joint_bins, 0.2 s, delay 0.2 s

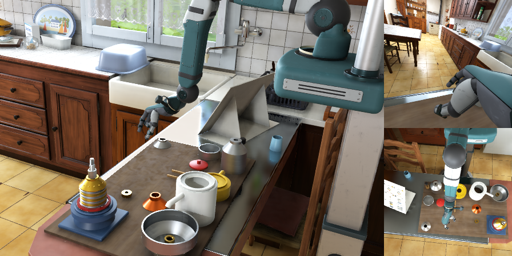R joints 5 75 100 -39 41, 623 -13 150, 27 38 -88, 80 -60 -1, 35, tips 16 12 124, 15 81 125, 7 43 74. Torso joints 980. Camera -49 1162 750, 35 -85 -39, -91 -40 6

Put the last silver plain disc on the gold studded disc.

143 140 110 135 127 93 128 128 128 128 128 128 128 128 128 128
